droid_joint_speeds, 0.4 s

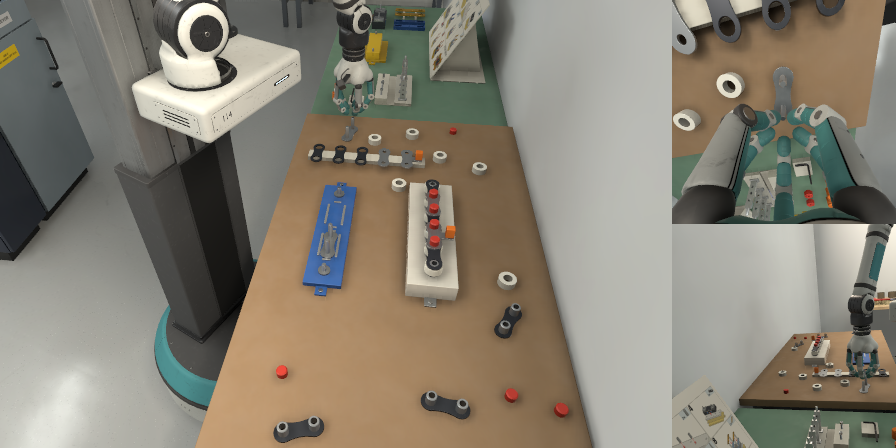R joints -71 34 123 0 23 -67, 196 402 923, 0 0 -100, -75 67 0, 23, tips 0 -20 147, 19 -6 146, 11 16 146, -12 16 146, -19 -6 146. Torso joints 793. Base. Camera 805 -649 1620, -39 61 -69, 85 53 0

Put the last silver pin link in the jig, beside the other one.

[0.00, 0.27, -0.08, 0.00, -0.19, 0.00, 0.85, 0.000, 0.000, 0.000, 0.000, 0.000, 0.000, 0.000, 0.000, 0.000, 0.000, 0.000, 0.000, 0.000, 0.000, 0.000, 0.001, 0.000, 0.000, 0.000]
